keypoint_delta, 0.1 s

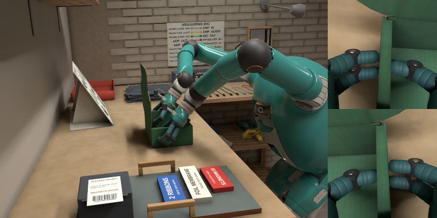R -64 429 1329, -63 77 -11, -16 0 99, 12, tips 0 -14 126, 12 15 129, -12 15 129. L -29 429 1096, -63 76 -11, -17 0 98, 11, tips 0 16 128, 12 -12 130, -12 -12 130. Base. Camera 455, -1 27 96, 100 3 0

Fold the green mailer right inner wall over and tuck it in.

R507473501499497479492498518t500489503i500509501m500509501 L505473502495500522503500477t500512502i500488500m500488500 B500500500
